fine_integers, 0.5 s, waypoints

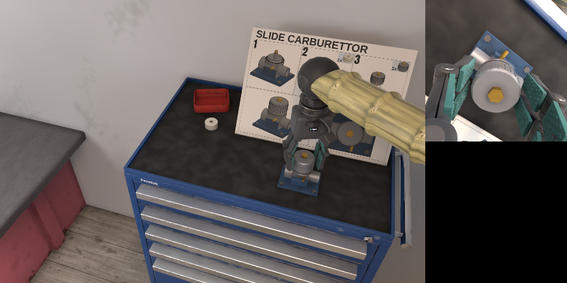R 766 -326 80, -1 -1 -100, -18 98 -1, 61. Base. Camera 67 -205 762, 73 11 -68, 13 -99 -1
76596,-32578,8038,2759,-31184,109,6121,0,0,0

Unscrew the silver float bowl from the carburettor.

76661,-32577,7904,-8603,-30117,-67,6122,-23,1,-2
